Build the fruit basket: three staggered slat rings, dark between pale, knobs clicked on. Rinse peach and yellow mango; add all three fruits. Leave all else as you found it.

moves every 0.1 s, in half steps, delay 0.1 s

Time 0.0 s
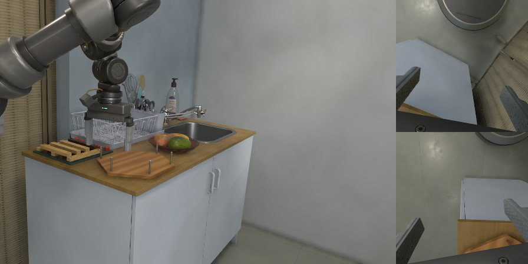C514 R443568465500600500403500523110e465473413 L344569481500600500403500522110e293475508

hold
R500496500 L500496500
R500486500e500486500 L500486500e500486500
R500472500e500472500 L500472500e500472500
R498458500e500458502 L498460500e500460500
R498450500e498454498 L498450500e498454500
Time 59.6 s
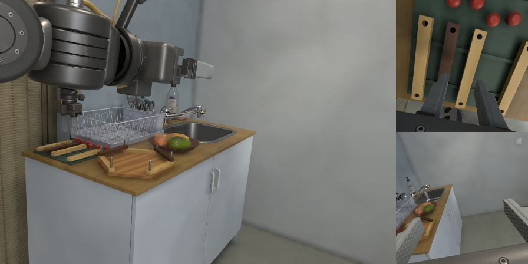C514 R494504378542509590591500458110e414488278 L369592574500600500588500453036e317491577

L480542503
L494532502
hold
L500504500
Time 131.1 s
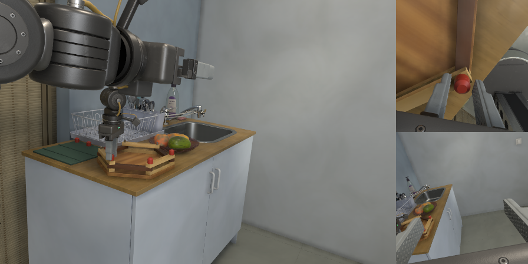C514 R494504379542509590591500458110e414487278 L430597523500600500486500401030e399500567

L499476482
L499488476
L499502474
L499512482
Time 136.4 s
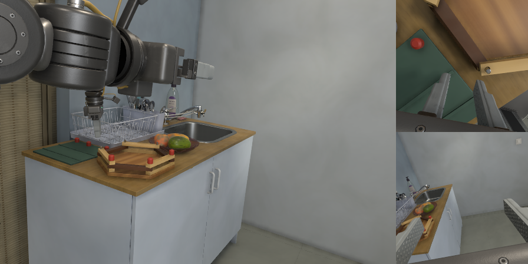C514 R494504378542509590591500458110e414487278 L402588568512599503525499403033e341492582

L427500622504470492500e393496484
Re500506498 L434506610504472492500e415502483
L441518597504476492500
L454532576502482494500
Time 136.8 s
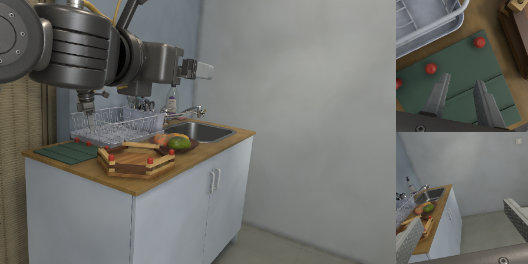C514 R494504379542509590591500458110e414488278 L390589588516598507541499409033e326492580

L467548554502486496500
L482552533502492498500
L491544516
L498528504
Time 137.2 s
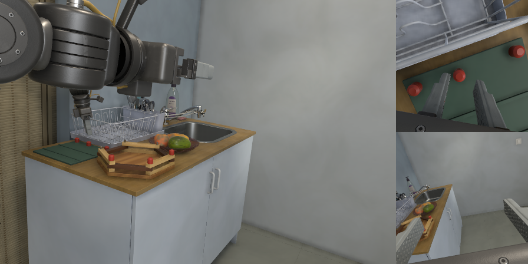C514 R494504379542509590591500458110e414488278 L384599599518598509548500413033e325492579

hold
hold
hold
L502500500
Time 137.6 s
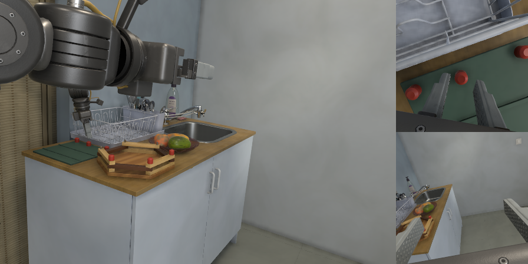C514 R494504379542509590591500458110e414488278 L384600598518598510548500413033e325492580

L502502500
L502508500
L500516500
L500530500
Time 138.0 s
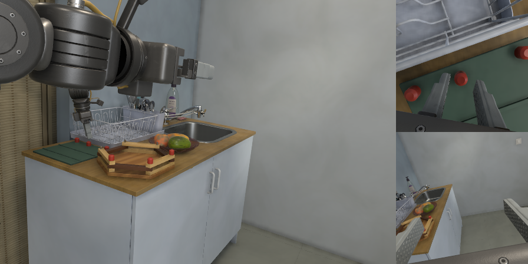C514 R494504379542509590591500458110e414488278 L384602599518598510548500413033e327492580

L498540500
L500536500
L500526500
hold
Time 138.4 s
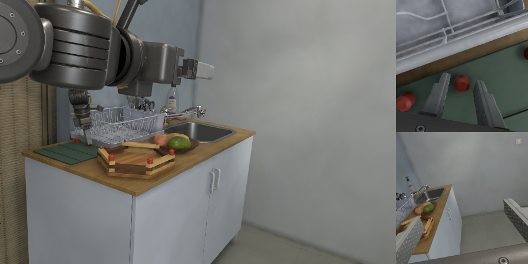C514 R494504379542509590591500458110e414488278 L384608599518598510548500413033e331493581

L498504500
L498500500
hold
hold
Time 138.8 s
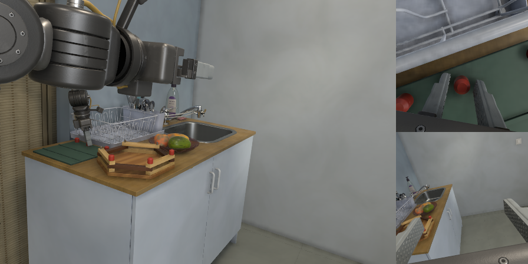C514 R494504379542509590591500458110e414488278 L384609598518598510548500413033e332494581

L500500500500500500467
hold
hold
hold
hold
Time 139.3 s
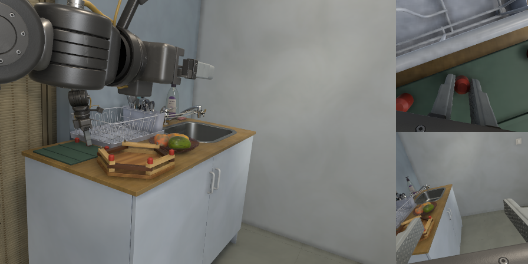C514 R494504379542509590591500458110e414488278 L384609598518598510548500413020e332494581

hold
L500492500
L500482500
L500460500
L500436500
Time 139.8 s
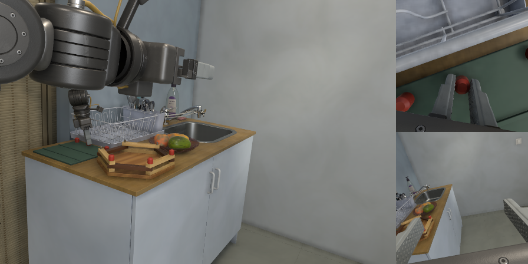C514 R494504379542509590591500458110e414488278 L384608599518598510548500413020e331493581

L500418500
L500408498
L506408498
L512412497
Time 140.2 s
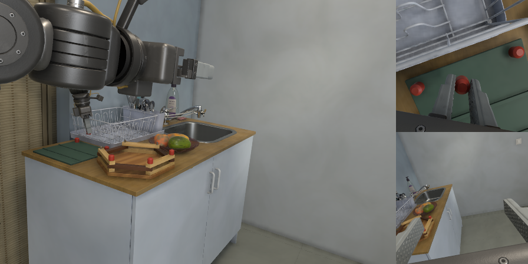C514 R494504379542509590591500458110e414488278 L384591598519598510548500413020e320490578

L530426496
L555444491
L585464487
L607480482
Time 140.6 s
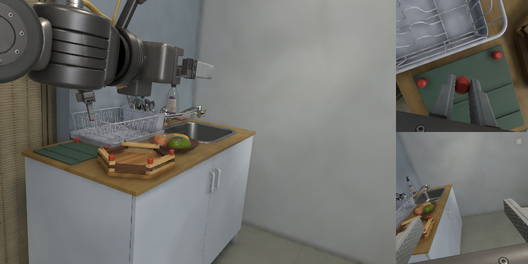C514 R494504379542508590591500458110e414488278 L391577597518598510548500413020e325489579

L625492481
L631498479
L633500477
L633500477e630508497
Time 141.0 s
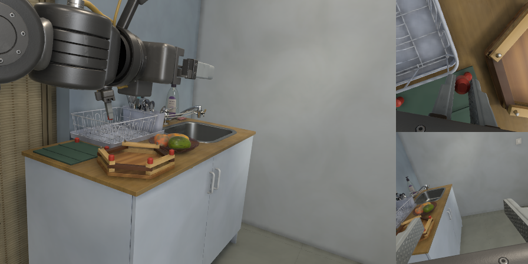C514 R494504379542509590591500458110e414488278 L412575594518598509548500412020e342491582

L631500477e631504489
L633498477e629500479
L631502477
L623506479
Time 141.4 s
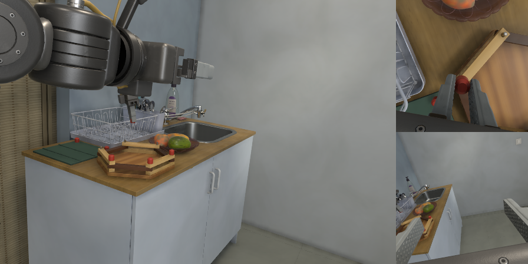C514 R494504379542509590591500458110e414487278 L439576590518598509548499413020e368492580

L603520484
L581534488
L554550493
L530564496
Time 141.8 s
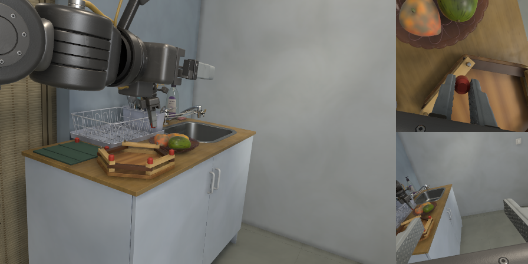C514 R494504379542509590591500458110e414487278 L462580586518598509548500413020e393496571

L512564499
L500550500
L498528502
L498510502
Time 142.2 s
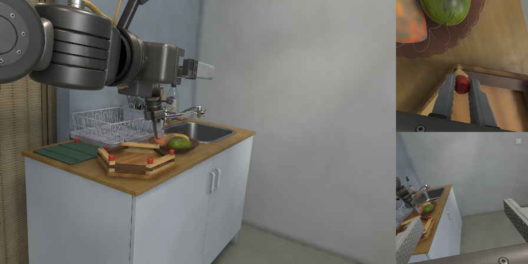C514 R494504379542509590591500458110e414487278 L465591586518598510548500413020e396501569

L498502500
hold
hold
L500504502
